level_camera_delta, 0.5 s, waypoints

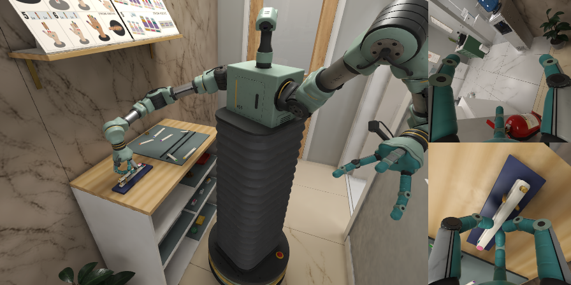R -433 682 869, 8 100 1, -92 7 38, 15, tips 0 -20 133, 10 8 131, -11 8 131. L 351 340 380, -78 41 -47, -37 30 88, 142, tips 0 82 147, 71 -41 147, -71 -41 147. Base. Camera 732, -1 51 86, 100 1 0

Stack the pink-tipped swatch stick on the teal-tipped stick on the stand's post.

R500520500500500500496t500503498i500498499m501498499 L500500500 B500500500
